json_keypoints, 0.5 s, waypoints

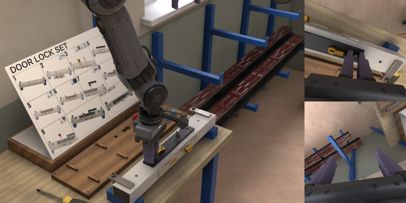R 547 -24 1226, 0 0 -100, 0 100 0, 94. L 125 412 977, 0 0 -100, -49 87 0, 14. Base. Camera -653 919 1719, 71 -47 -52, -55 -83 0
{"right": {"points": [546.7, -23.9, 1345.5, 546.7, -80.8, 1225.5, 546.7, 33.2, 1225.5]}, "left": {"points": [125.0, 411.4, 1096.5, 116.4, 426.7, 976.6, 133.2, 397.0, 976.5]}, "base": [0.0, 0.0, 0.000]}

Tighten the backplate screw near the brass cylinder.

{"right": {"points": [546.6, -23.9, 1345.5, 546.6, -80.9, 1225.5, 546.6, 33.1, 1225.5]}, "left": {"points": [124.3, 411.7, 1096.4, 115.0, 416.6, 976.5, 132.9, 407.4, 976.4]}, "base": [-0.1, 0.2, 0.000]}
